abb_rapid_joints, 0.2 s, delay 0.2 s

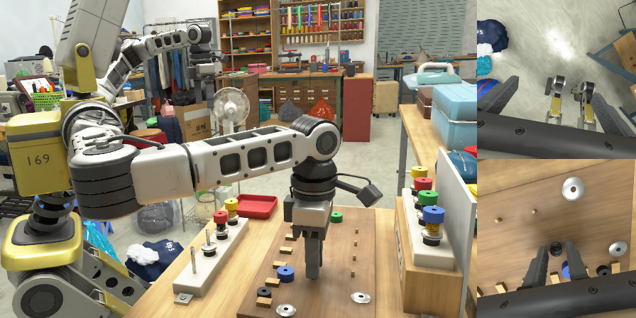R joints 72 93 -69 94 -89 93 -138, 341 -535 34, 0 0 -100, -66 -76 0, 27. L joints 135 44 -110 100 123 -97 52, 404 199 212, 0 0 -100, 0 -100 0, 110. Torso joints 285. Base. Camera 32 -1014 377, 35 89 -27, 92 -38 -6
T_ROB_R: MoveAbsJ [72.4,93.5,-68.9,94.4,-88.8,93.4,-137.9], vmax, fine, tool0;
T_ROB_R: g_MoveTo 26.8;
T_ROB_L: MoveAbsJ [134.9,43.6,-110.3,99.7,123.0,-97.0,52.3], vmax, fine, tool0;
T_ROB_L: g_MoveTo 110.0;
Set_torso [284.7];
Set_base [0.0,0.0,0.0];

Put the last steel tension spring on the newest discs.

T_ROB_R: MoveAbsJ [71.6,93.5,-69.6,94.5,-88.8,91.9,-137.9], vmax, fine, tool0;
